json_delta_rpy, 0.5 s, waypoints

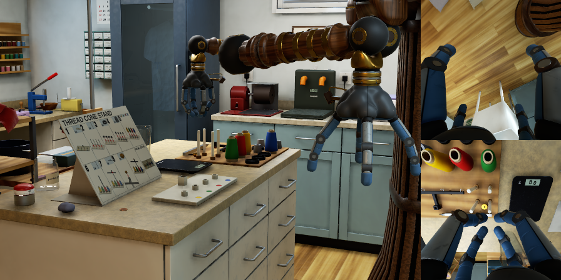R 748 -361 1065, 0 0 -100, 84 54 0, 28, tips 0 -24 179, 24 0 179, 0 24 179, -24 0 179. L 149 747 1099, 0 0 -100, 0 -100 0, 195, tips 0 110 179, 110 0 179, 0 -110 179, -110 0 179. Base. Camera 248 2052 1376, 18 -97 -17, -98 -18 0

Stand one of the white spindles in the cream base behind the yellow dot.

{"right": {"position": {"x": -1.5, "y": -4.5, "z": -88.5}, "rotation": {"roll": 0.1, "pitch": 0.0, "yaw": 0.0}, "thumb": {"thumb_x": 0.0, "thumb_y": 0.1, "thumb_z": -0.1}, "index": {"index_x": 0.4, "index_y": 0.0, "index_z": 0.2}, "middle": {"middle_x": 0.0, "middle_y": 0.4, "middle_z": 0.2}, "ring": {"ring_x": -0.3, "ring_y": 0.0, "ring_z": 0.2}}, "left": {"position": {"x": 0.0, "y": -0.1, "z": 0.0}}, "base": {"forward": 0.0, "left": -0.1, "turn_left": 0.0}}
